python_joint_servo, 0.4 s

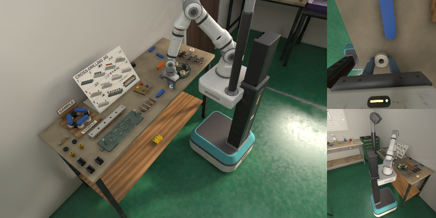R joints -47 34 129 1 17 -45, 328 294 16, 0 1 -100, 100 3 0, 38. Torso joints 540. Base. Camera -546 1135 1136, 51 -43 -75, -71 -70 -8
arm.servo_j([-0.827, 0.588, 2.259, 0.018, 0.292, -0.786])
arm.gripper.move(0.038)
torso.move(0.540)
base.move(0.000, 0.000, 0.000)

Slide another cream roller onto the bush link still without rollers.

arm.servo_j([-0.804, 0.408, 2.276, 0.012, 0.455, -0.804])
arm.gripper.move(0.030)
